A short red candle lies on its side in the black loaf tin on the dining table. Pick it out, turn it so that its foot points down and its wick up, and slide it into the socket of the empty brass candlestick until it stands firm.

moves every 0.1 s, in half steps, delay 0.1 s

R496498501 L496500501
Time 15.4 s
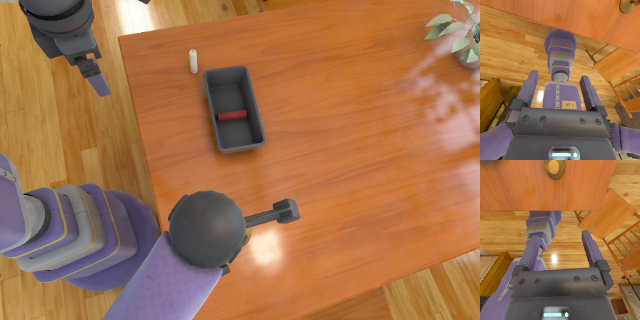C571 R499612256500600500542500409068e463577214 L456600316500600500542500409068e411563349

R496502501 L496502501e508512500
R498512501e511528507 L498512501e517534507
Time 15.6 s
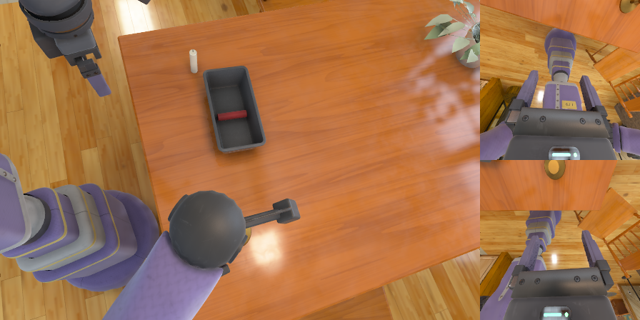C571 R499612256500600500542500409068e463577214 L455600316500600500542500409068e411563349

R498524501e515550506 L498526501e522554510
R498538501e515560506 L498538501e523564508
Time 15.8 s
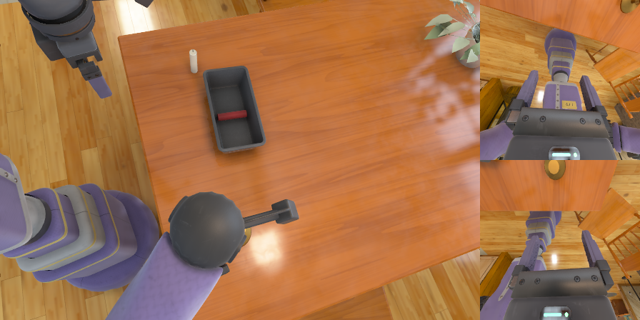C571 R499614256500600500542500409068e464580214 L456602316500600500542500409068e413566350

R498548501e514566504 L498548501e523572508
R496554501e514570504 L496556501e522576510
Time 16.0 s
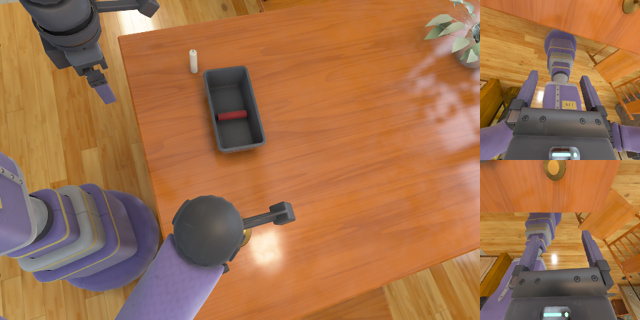C571 R499620256500600500542500409068e465586214 L456607316500600500542500409068e415573351

R496552501e513566506 L496552501e521570508
R496544501e512558508 L498542501e517560505
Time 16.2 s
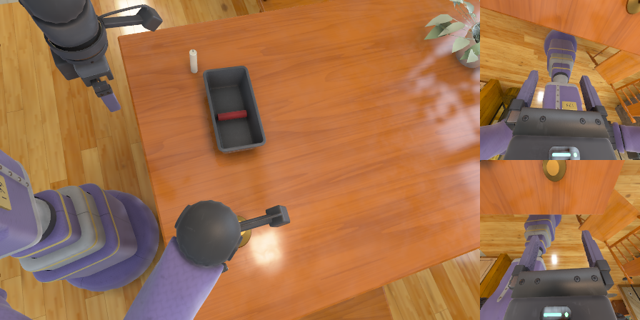C571 R499626256500600500542500409068e466594213 L456613316500600500542500409068e417582353

R496536499e511550507 L496536501e516552502
R496532499e511544507 L496534499e514548502
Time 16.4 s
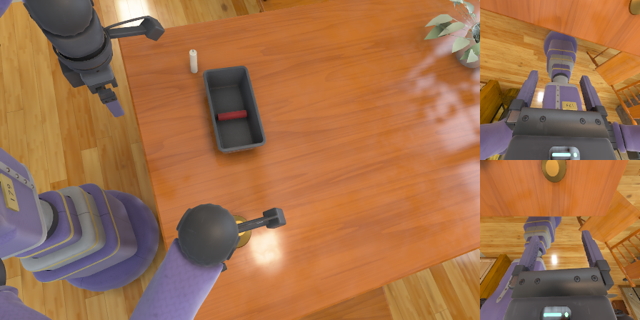C571 R499631256500600500542500409068e467601213 L456618316500600500542500409068e418588353

R496532501e510542509 L496534499e514546502
R496534501e510542509 L496534501e512546501
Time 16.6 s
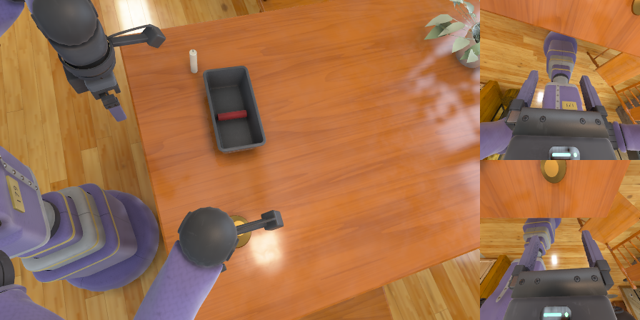C571 R499634256500600500542500409068e468606213 L456621316500600500542500409068e419593354

R498536501e510546509 L498536501e514552502
R498536501e510548509 L498536501e516554500
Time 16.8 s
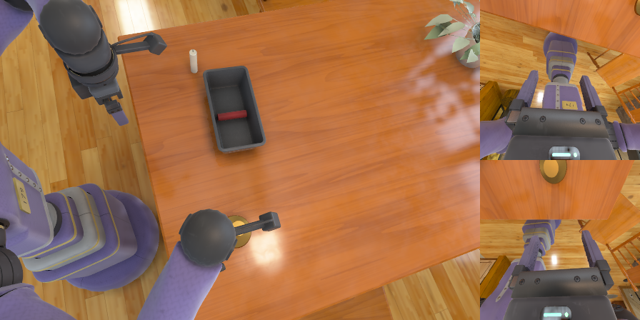C571 R499638256500600500542500409068e468610213 L456626316500600500542500409068e420598354

R496540501e511552507 L496540501e516556502
R496540501e511550507 L496540501e516554502
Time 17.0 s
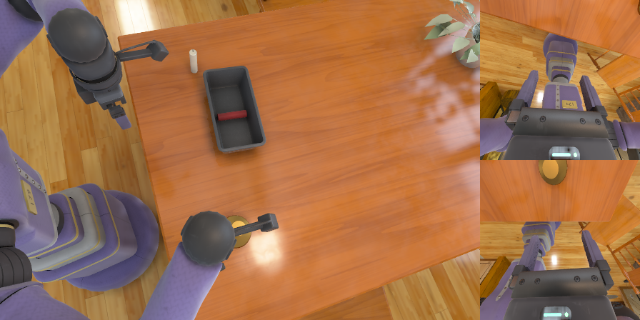C571 R499643256500600500542500409068e469616213 L456630316500600500542500409068e422604354

R496532501e509540506 L496534499e512546501
R496530501e509538506 L496532499e510544501
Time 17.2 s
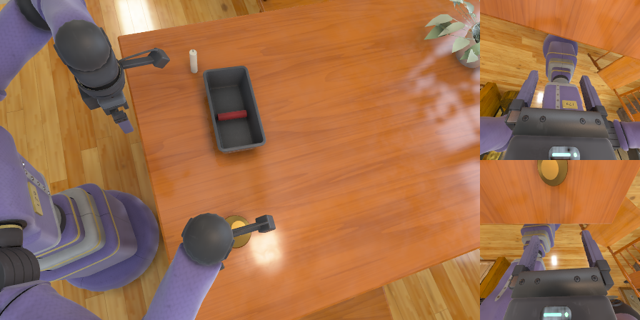C571 R499647256500600500542500409068e470621213 L456634316500600500542500409068e423610355

R496528499e509540506 L496530501e510542501
R496520499e507530506 L496520501e506530500
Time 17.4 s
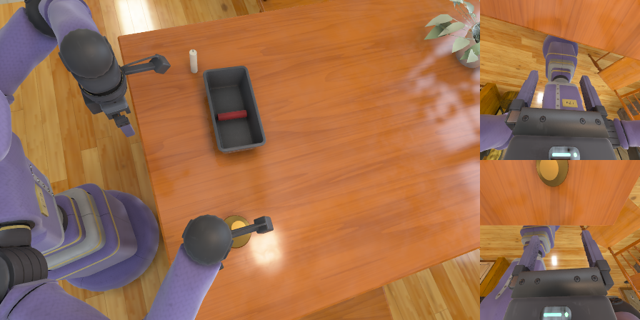C571 R499651256500600500542500409068e470625213 L456638316500600500542500409068e424614355

hold
hold
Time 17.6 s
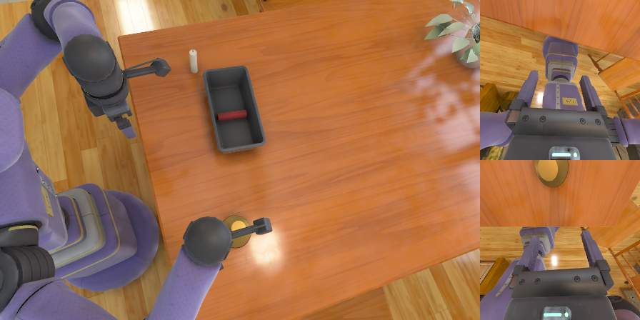C571 R499653256500600500542500409068e471629213 L456640316500600500542500409068e425618355

hold
hold
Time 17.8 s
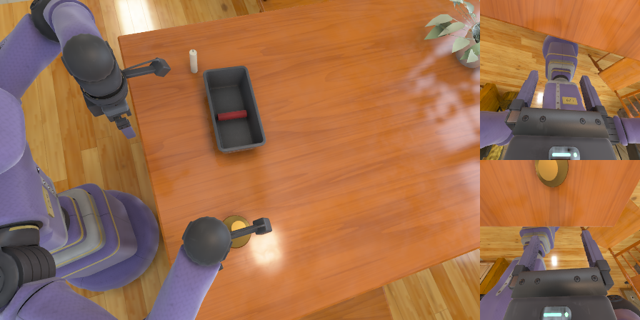C571 R499652256500600500542500409068e471629213 L456639316500600500542500409068e425617355

hold
R490500499 L508504508501502496500e497500503
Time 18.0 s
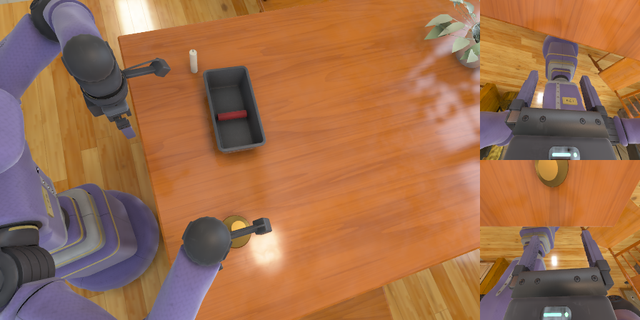C571 R499652256500600500542500409068e471629213 L456639316500600500542500409068e425618355

R479498494 L522508516502504492474e493494504
R466498487e487494480 L544514529504506486500e489486503
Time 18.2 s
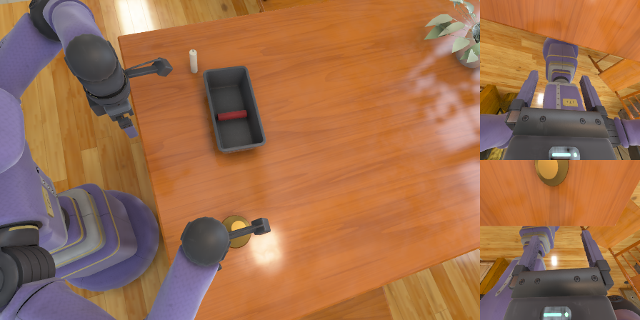C571 R498652255500600500542500409068e471629213 L457640317502600501541500409068e424617355

R458500480e481492472 L566520541505508481500e489486503
R454498479e479494471 L583524552509510475500e494492500
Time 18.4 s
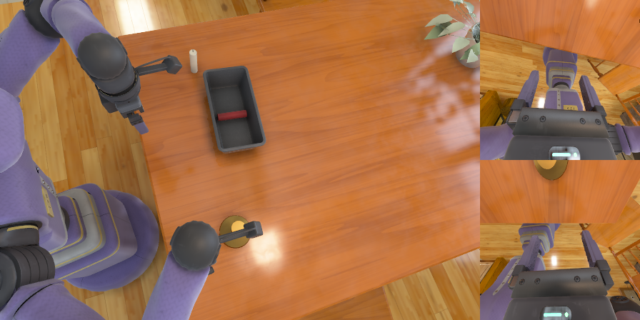C571 R494652253500600500542500409068e469629210 L463642321507600502539499408058e423616356

R455498482e480496474 L594530559510512472500e504508499
R464500486 L597534562510512470500
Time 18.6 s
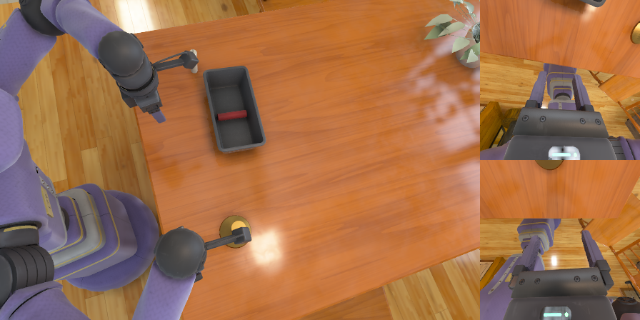C571 R489652251500600500542500409068e466628206 L473645326516599505535499406042e422614356

R475498491 L597538562510512470500
R486498496 L594546559508512469500
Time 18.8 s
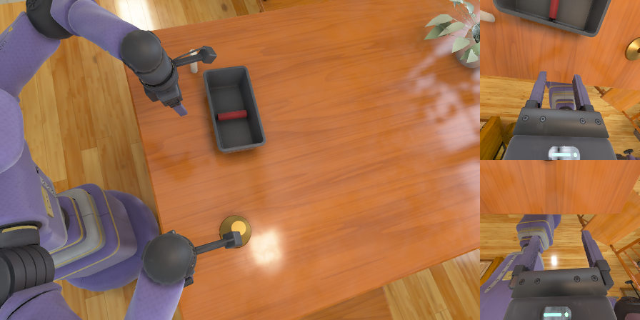C571 R486653250500600500542500409068e464628204 L484649333527596507530499405042e423617356

L587552555508512471500
L573554545509510475500
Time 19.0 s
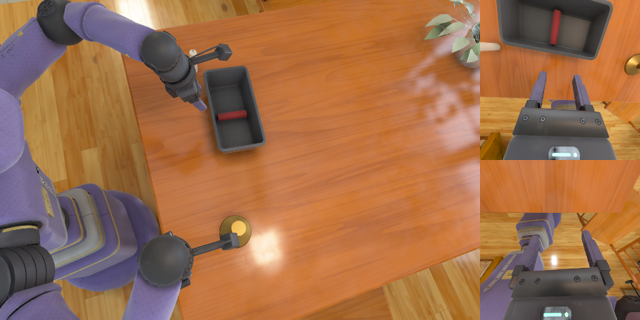C571 R485652249500600500542500409068e463628203 L495654339537593508526498403042e425621356

L555552534507506481500
L533542522504504486500
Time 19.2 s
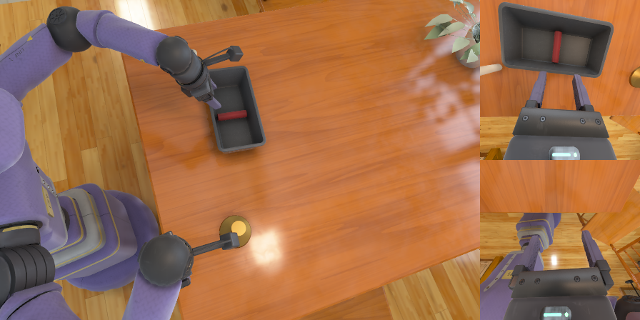C571 R485652249500600500542500409068e463628203 L502660344544589510522500403042e427625356

L518528511502502492500
L507514506
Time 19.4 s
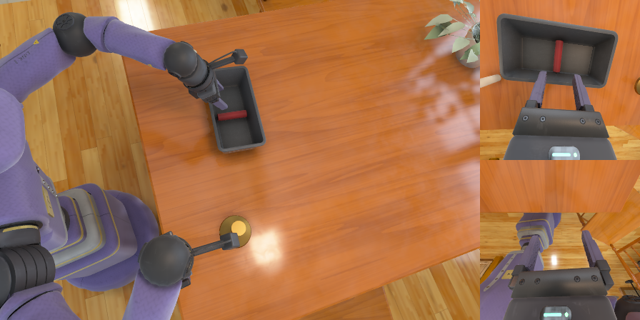C571 R485652249500600500542500409068e463628203 L506665346548587510521500402042e428629356

hold
hold
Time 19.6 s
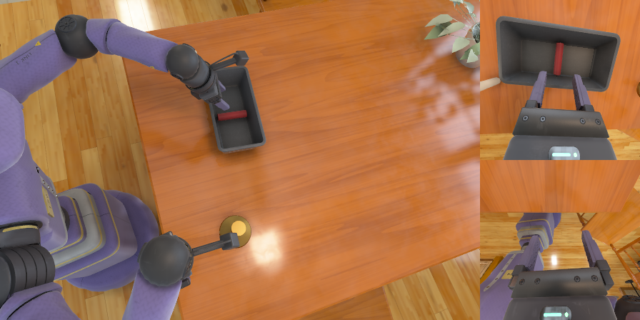C571 R485652249500600500542500409068e463628203 L507666346548587510521500402042e429630356

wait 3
R495498503 L492498500
R493496502
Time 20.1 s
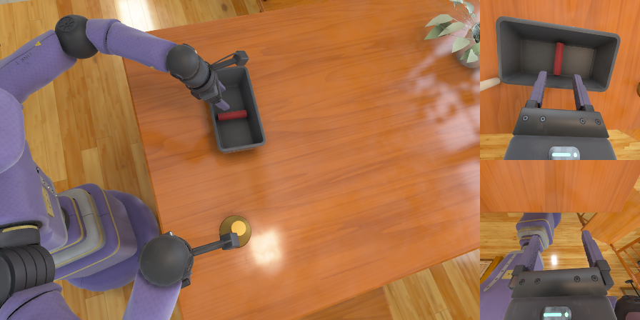C571 R485652249500600500542500409068e463628203 L507666346548587510521500402042e429630356

hold
hold
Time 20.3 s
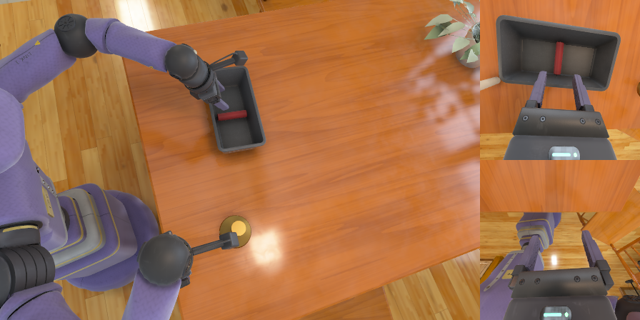C571 R485652250500600500542500409068e463628203 L506666346548587510521500402042e428630356

hold
L503512503501502498500
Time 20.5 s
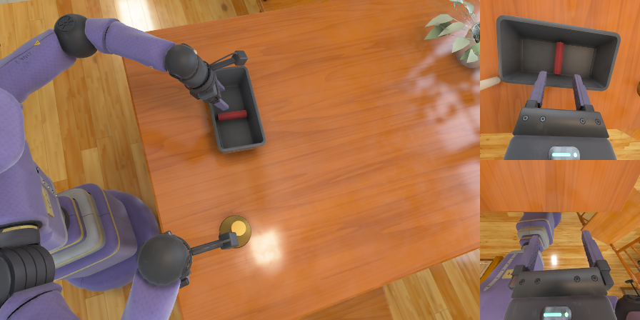C571 R485652250500600500542500409068e463628203 L506666346548587510521500402042e429630356

L514526504
L525542507
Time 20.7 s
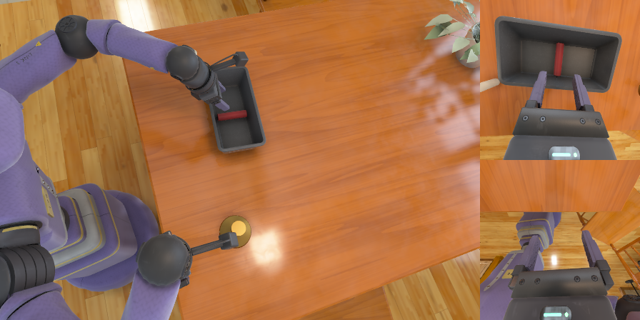C571 R485652249500600500542500409068e463628203 L507668347549587510521500402042e429630356

L531554508
L523548506
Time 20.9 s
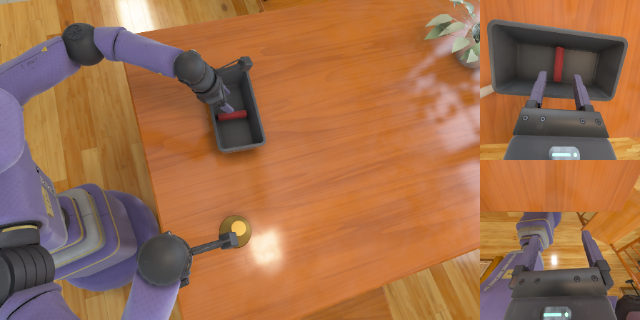C571 R485652250500600500542500409068e463628203 L511673347549587510521500402042e431633354

L512532503
L501514502
